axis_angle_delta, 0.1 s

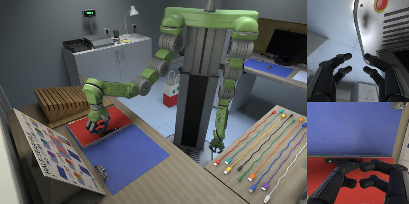R 584 -447 916, 0 0 -100, 84 -54 1, 0, tips -1 0 147, 18 11 108, -18 11 108, -18 -11 108. L 42 226 404, -33 11 -94, -26 -97 -2, 29, tips 18 23 146, 18 -22 147, -18 -22 147, -18 22 147. Base. Camera 1223 -14 1576, -81 -20 -55, -25 97 1

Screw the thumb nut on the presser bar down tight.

right position: -0.2 0.0 -0.9; rotation: 0.03 0.06 -1.00 7.5; gripper: 0.3; thumb: 0.1 -0.8 0.4; index: 0.0 0.0 0.0; middle: 0.0 0.0 0.0; ring: 0.0 0.0 0.0
left position: 0.0 0.0 0.0; rotation: 0.84 0.55 0.01 0.1; gripper: 2.9; thumb: 0.0 0.0 0.1; index: 0.0 -0.1 0.0; middle: 0.0 -0.1 0.0; ring: 0.0 0.1 0.0
base: 0.0 0.0 0.0
